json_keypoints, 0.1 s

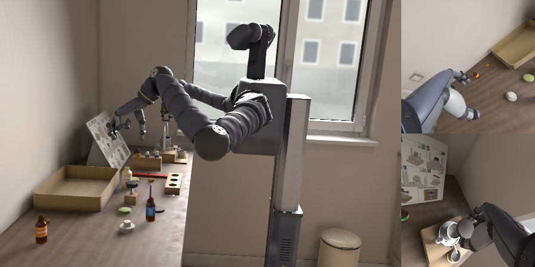R 469 -723 247, 0 1 -100, 65 -76 -1, 32, tips 15 16 125, 15 80 125, 6 45 64, -10 42 58, -22 41 52. L 469 291 375, 0 0 -100, -100 0 0, 73, tips 15 -3 125, 24 -91 126, 7 -91 125, -10 -40 66, -22 -39 60. Base. Camera 197 1540 682, 3 -97 -22, -100 -4 6
{"right": {"points": [469.7, -724.0, 367.1, 452.8, -703.1, 247.3, 486.1, -742.4, 246.8], "thumb": [14.6, 16.0, 124.5], "index": [14.8, 80.4, 125.4], "middle": [6.3, 44.7, 64.2], "ring": [-9.7, 41.9, 57.8], "little": [-21.9, 41.5, 52.5]}, "left": {"points": [469.6, 291.3, 495.0, 422.7, 290.9, 375.2, 515.5, 291.0, 374.9], "thumb": [15.0, -2.8, 124.7], "index": [24.0, -90.6, 125.6], "middle": [6.6, -90.7, 125.3], "ring": [-9.8, -40.1, 65.9], "little": [-21.5, -38.8, 59.5]}, "base": [0.0, 0.0, 0.000]}

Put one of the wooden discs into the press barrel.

{"right": {"points": [472.9, -740.4, 317.8, 461.8, -726.2, 197.8, 483.7, -755.0, 197.9], "thumb": [14.9, 23.2, 123.9], "index": [15.7, 74.1, 124.6], "middle": [6.3, 44.7, 64.1], "ring": [-9.8, 41.3, 58.0], "little": [-21.5, 41.1, 52.8]}, "left": {"points": [469.6, 291.2, 495.0, 422.4, 290.8, 375.2, 515.8, 290.9, 374.8], "thumb": [15.1, -2.2, 124.7], "index": [24.0, -90.8, 125.6], "middle": [6.6, -90.8, 125.3], "ring": [-9.9, -40.1, 65.7], "little": [-21.3, -38.7, 59.5]}}
